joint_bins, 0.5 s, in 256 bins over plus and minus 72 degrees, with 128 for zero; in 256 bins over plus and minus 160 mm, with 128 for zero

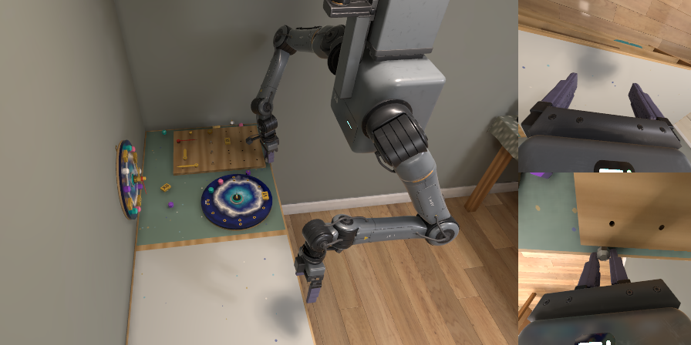R joints 44 67 -103 103 -42 -26 -78, 228 -380 23, -9 -2 -100, 26 -97 0, 22. L joints -37 10 6 134 11 -93 -6, 246 348 171, 9 18 -98, -7 98 18, 94. Torso joints 777. Base. Camera 499 887 1233, -12 -69 -71, -99 15 3

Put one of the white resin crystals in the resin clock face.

132 130 131 136 119 127 137 0 128 128 128 128 128 128 128 255 128 128 128 128
